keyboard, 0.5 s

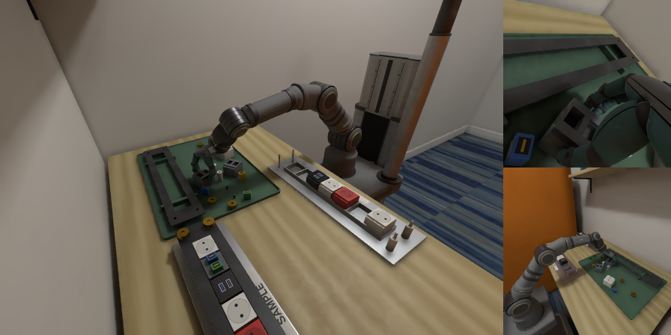R -164 414 594, -11 99 -13, -80 0 61, 47, tips 13 10 104, 17 69 105, 3 69 105. Base. Camera 453, -2 55 83, 100 3 0

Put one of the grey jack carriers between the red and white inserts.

> d51 r61 s19 q11 x15
